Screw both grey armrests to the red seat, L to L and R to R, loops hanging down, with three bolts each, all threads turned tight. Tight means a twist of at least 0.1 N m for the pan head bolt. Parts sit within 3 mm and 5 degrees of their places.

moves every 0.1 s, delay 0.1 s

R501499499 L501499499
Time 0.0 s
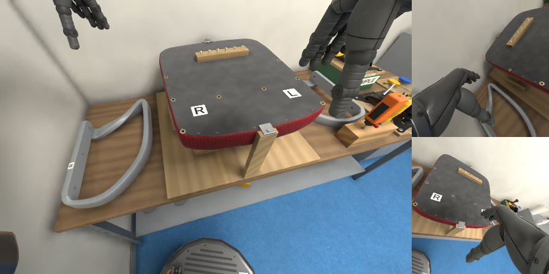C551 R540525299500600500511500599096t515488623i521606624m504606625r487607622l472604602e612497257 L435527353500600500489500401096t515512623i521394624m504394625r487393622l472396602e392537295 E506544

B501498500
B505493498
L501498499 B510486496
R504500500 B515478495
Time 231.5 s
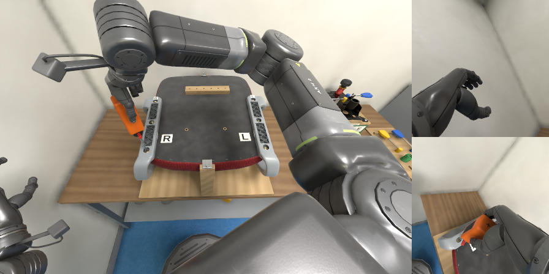C550 R452564328497600496437501578036t520521624i523572625m506571625r490543556l478541551e539537342 L385584296461529587535593485060t515491624i521416625m504416625r487415621l472413609e425618177 E471550

R501482499500498500500
R501477505500500500500t499532489
R500474514500503500500
R499479527500507500500
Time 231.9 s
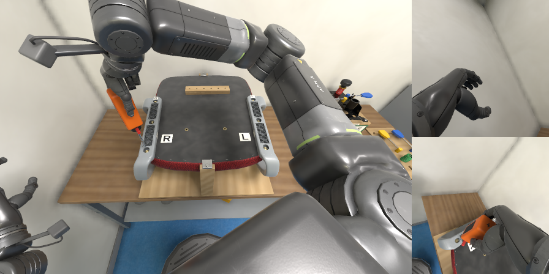C550 R452557329497600496436501577036t519521624i523572625m506571625r490543556l478541551e539534342 L385584296461529587535593485060t515491624i521416625m504416625r487415621l472413609e425618177 E471550

R498489541500510500500t499532490
R497497551500513500500e502498500
R497499553500514500500e498496499
R497502546500512501500
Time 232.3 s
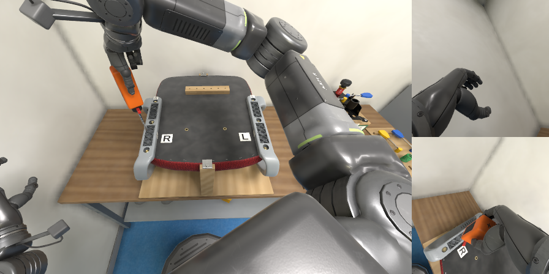C550 R451552345497600496447502585036t516521624i523572625m506572625r490543556l478541551e538531342 L385584296461529587535593485060t515491624i521416625m504416625r487415621l472413609e426618177 E471550

R498508534500509501500
R499511521501506500500
R500510508
R501507501
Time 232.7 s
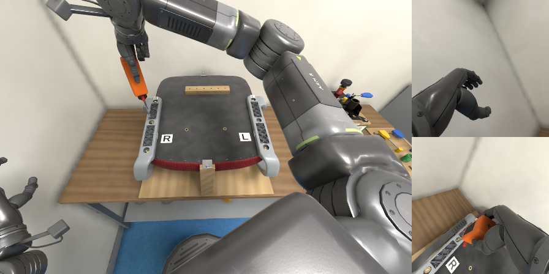C550 R450555360496600496459502591036t515520624i523571625m506572625r490543556l478541551e537532341 L385584296461529587535593485060t515491624i521416625m504416625r487415621l472413609e425618177 E471550

hold
hold
hold
hold
hold
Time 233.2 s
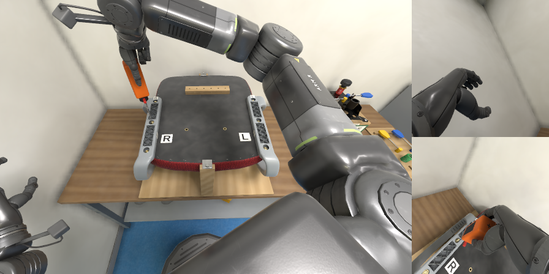C550 R450558361496600497460501592036t515520624i523571625m506572625r490543556l478541551e537534342 L385584296461529587535593485060t515491624i521416625m504416625r487415621l472413609e425618177 E471550

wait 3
R501498499
hold
hold
R500500502
R499503505
R499505504
R500505501
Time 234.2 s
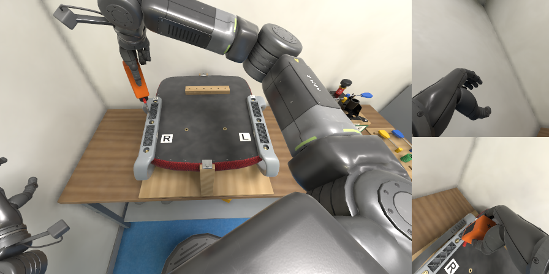C550 R449559362496600497460501592036t515520624i523571625m506572625r490543556l478541551e537534342 L385584296461529587535593485060t515491624i521416625m504416625r487415621l472413609e425618177 E471550

hold
hold
hold
hold
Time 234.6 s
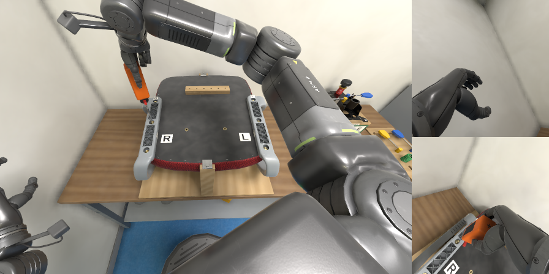C550 R449560362496600497460501592036t515520624i523571625m506572625r490543556l478541551e537535342 L385584296461529587535593485060t515491624i521416625m504416625r487415621l472413609e425618177 E471550

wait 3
R501499499
R501501499
R502503499
R502504499
R501502499
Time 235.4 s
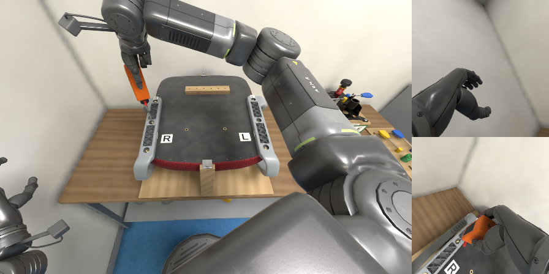C550 R449562362496600497460501592036t515520624i523571625m506572625r490543556l478541551e537536342 L385584296461529587535593485060t515491624i521416625m504416625r487415621l472413609e425618177 E471550

hold
R500499498
hold
R500498497
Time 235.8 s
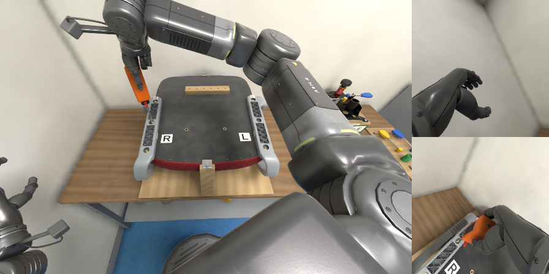C550 R449562362496600497460501592036t515520624i523571625m506572625r490543556l478541551e537536342 L385584296461529587535593485060t515491624i521416625m504416625r487415621l472413609e425618177 E471550

R500498497
R500498497
R500498497
hold
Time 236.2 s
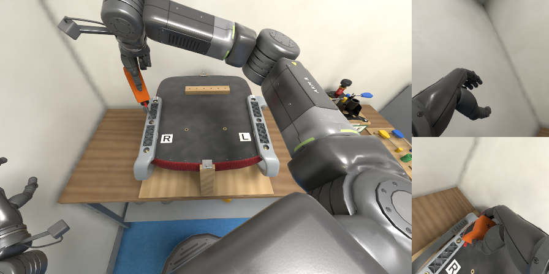C550 R449562361496600497460501592036t515520624i523571625m506572625r490543556l478541551e537536342 L385584296461529587535593485060t515491624i521416625m504416625r487415621l472413609e425618177 E471550

hold
hold
R501499499
hold
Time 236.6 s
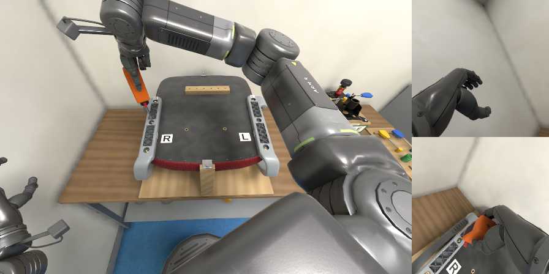C550 R448562360496600497460501592036t515520624i523571625m506572625r490543556l478541551e537536342 L385584296461529587535593485060t515491624i521416625m504416625r487415621l472413609e425618177 E471550

hold
R501495500
R501490500
R501487499
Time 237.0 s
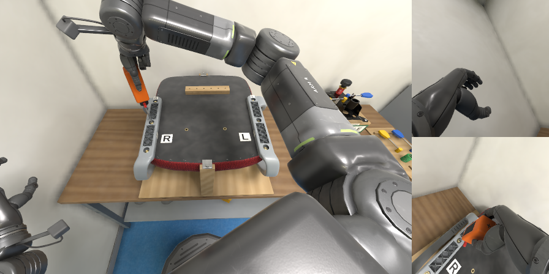C550 R448561360496600497460501592036t515520624i523571625m506572625r490543556l478541551e537536342 L385584296461529587535593485060t515491624i521416625m504416625r487415621l472413609e425618177 E471550

R501487499
hold
R502496500
R502498500
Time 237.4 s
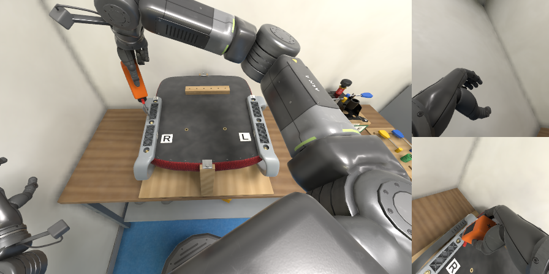C550 R448558360496600497460501592036t515520624i523571625m506572625r490543556l478541551e536534342 L385584296461529587535593485060t515491624i521416625m504416625r487415621l472413609e425618177 E471550

hold
hold
Rt502533489i499485496
hold
hold
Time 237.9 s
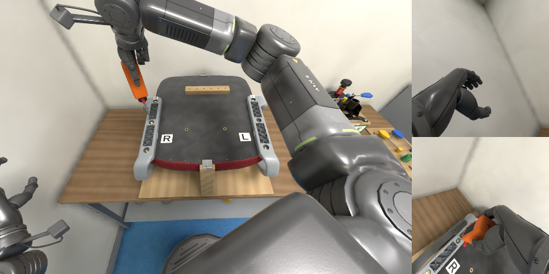C550 R449558360496600497460501592036t515520624i523571625m506572625r490543556l478541551e536534342 L385584296461529587535593485060t515491624i521416625m504416625r487415621l472413609e425618177 E471550

R501501500
R500503500
R501505500
R501504500
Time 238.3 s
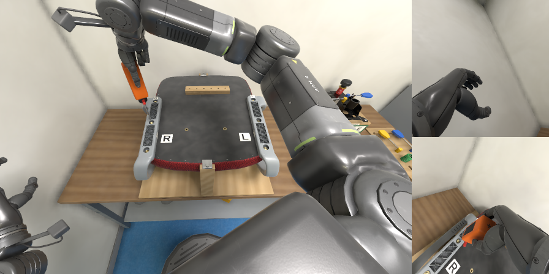C550 R448559360496600497460501592036t515521624i523571625m506572625r490543556l478541551e536535342 L385584296461529587535593485060t515491624i521416625m504416625r487415621l472413609e425618177 E471550

R501502500
hold
hold
R501498499
hold
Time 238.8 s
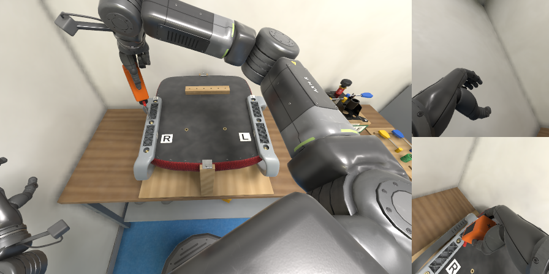C550 R448561361496600497460501592036t515521624i523571625m506572625r490543556l478541551e536536342 L385584296461529587535593485060t515491624i521416625m504416625r487415621l472413609e425618177 E471550

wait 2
R501499499
R501500499
R501501500
R502501500
hold
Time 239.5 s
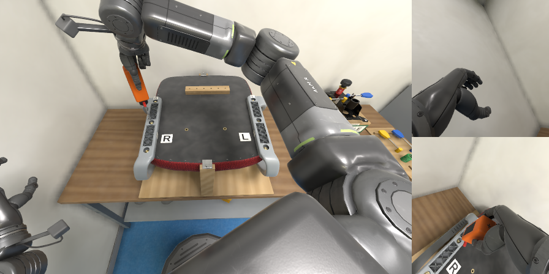C550 R448562361496600497460501592036t515521624i523571625m506572625r490543556l478541551e537536342 L385584296461529587535593485060t515491624i521416625m504416625r487415621l472413609e425618177 E471550

R501500499
Rt504533489m500484494
hold
hold
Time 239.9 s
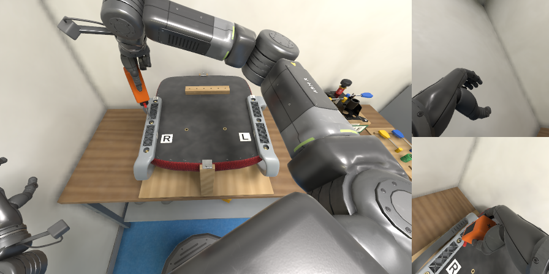C550 R448562361496600497460501592036t515521624i523571625m506572625r490543556l478541551e537537342 L385584296461529587535593485060t515491624i521416625m504416625r487415621l472413609e425618177 E471550

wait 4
R501500500
R501502500
R501503499
R501504499
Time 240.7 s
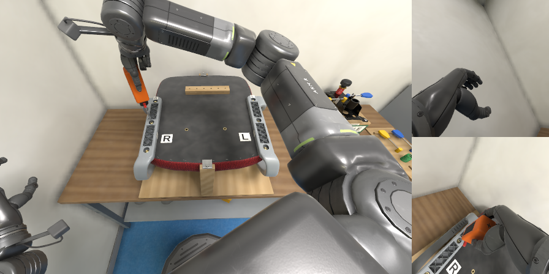C550 R448563361496600497460501592036t516520624i524571625m507572625r490543556l478541551e537537342 L385584296461529587535593485060t515491624i521416625m504416625r487415621l472413609e425618177 E471550

R501504500499501500500
R501505501
R501506500
hold
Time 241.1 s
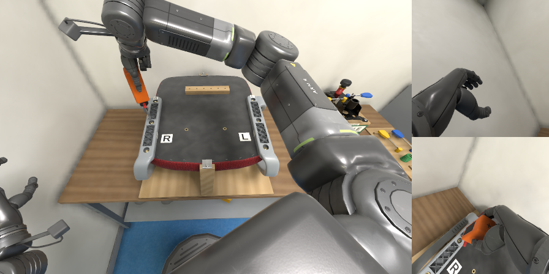C550 R448563361495600497461501592036t516520624i524571625m507572625r490543556l478541551e537537342 L385584296461529587535593485060t515491624i521416625m504416625r487415621l472413609e425618177 E471550

R501506500
R501506501500501499500
hold
R501507500
